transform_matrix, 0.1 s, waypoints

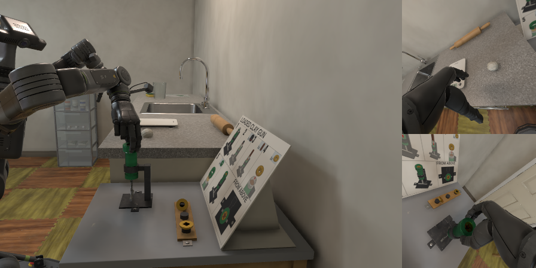R 400 -420 187, 0 0 -100, -1 -100 0, 43, tips 14 17 125, 24 74 125, 6 75 126, -10 42 56, -22 42 51. L 437 -12 283, 0 0 -100, -100 0 0, 96, tips 15 12 123, 21 -106 124, 4 -106 125, -13 -107 122, -28 -104 102. Camera 157 -1300 437, 47 85 -23, 88 -48 3
right matrix: 1.000 -0.006 0.005 0.400 -0.006 -1.000 -0.004 -0.420 0.005 0.004 -1.000 0.187; gripper: 0.043; thumb: 0.014 0.017 0.125; index: 0.024 0.074 0.125; middle: 0.006 0.075 0.126; ring: -0.010 0.042 0.056; little: -0.022 0.042 0.051
left matrix: 0.000 -1.000 -0.002 0.437 -1.000 0.000 0.001 -0.012 -0.001 0.002 -1.000 0.283; gripper: 0.096; thumb: 0.015 0.012 0.123; index: 0.021 -0.106 0.124; middle: 0.004 -0.106 0.125; ring: -0.013 -0.107 0.122; little: -0.028 -0.104 0.102

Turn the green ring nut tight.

right matrix: 1.000 -0.005 0.004 0.400 -0.005 -1.000 -0.009 -0.420 0.004 0.009 -1.000 0.188; gripper: 0.028; thumb: 0.015 0.030 0.123; index: 0.023 0.069 0.124; middle: 0.006 0.069 0.124; little: -0.021 0.041 0.051
left matrix: 0.000 -1.000 -0.001 0.436 -1.000 0.000 0.000 -0.012 0.000 0.001 -1.000 0.283
